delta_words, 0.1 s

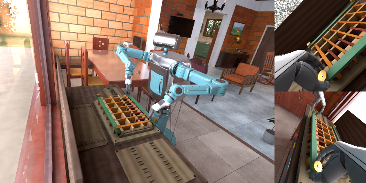R -12 518 1160, 0 100 1, -7 1 -100, 34, tips 15 22 125, 24 71 125, 7 72 125. L 178 517 793, 1 100 0, 90 -1 43, 34, tips 15 -23 124, 24 -71 125, 7 -71 125. Base. Camera 586, 5 40 92, 99 -13 0

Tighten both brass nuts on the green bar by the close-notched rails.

R near 1 ccw 9 close 11t500506500i500495500m500495500 L left 1 up 1 near 1 ccw 10 close 10t500495500i500505500m499505500 B500500500
